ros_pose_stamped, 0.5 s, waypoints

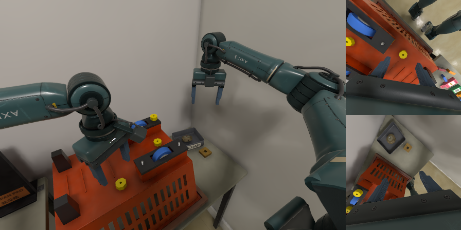R 517 -400 367, 0 1 -100, -54 -84 0, 83. L 390 -24 334, 0 0 -100, -57 82 0, 69. Base. Camera 107 -41 663, 73 -38 -57, -46 -89 0
right_pose: {position: {x: 0.5169, y: -0.4003, z: 0.3675}, orientation: {x: -0.959, y: 0.283, z: 0.002, w: 0.003}}
right_gripper: {position: 0.0831}
left_pose: {position: {x: 0.3898, y: -0.0239, z: 0.3342}, orientation: {x: -0.298, y: 0.955, z: -0.001, w: 0.001}}
left_gripper: {position: 0.0685}
base: {forward: 0.0000, left: 0.0000, turn_left: 0.000}

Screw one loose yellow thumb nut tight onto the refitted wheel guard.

left_pose: {position: {x: 0.3898, y: -0.0239, z: 0.3232}, orientation: {x: -0.302, y: 0.953, z: -0.001, w: 0.001}}
left_gripper: {position: 0.0415}
base: {forward: -0.0002, left: 0.0000, turn_left: 0.000}
